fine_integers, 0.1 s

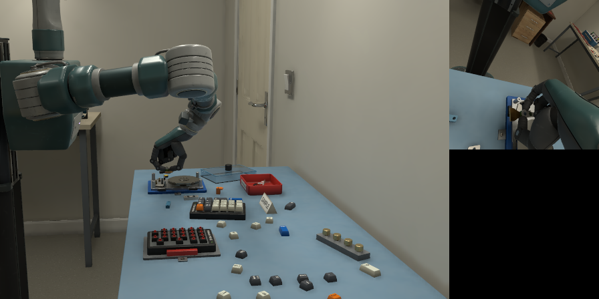R 347 55 910, 0 -1 -100, -89 45 -1, 3, tips 18 34 106, 19 58 108, 6 45 63, -10 43 56, -22 42 51. Base. Camera 297 -1285 1246, 15 97 -20, 99 -15 1
34694,5494,91005,16388,-26762,163,274,1781,3361,10599,1940,5791,10817,641,4479,6281,-1003,4289,5620,-2183,4173,5112,0,0,0

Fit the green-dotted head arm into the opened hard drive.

33435,8869,90467,12916,-28658,57,0,1755,3771,10388,1985,5058,10393,639,4481,6331,-1013,4310,5596,-2143,4174,5158,-2,2,3
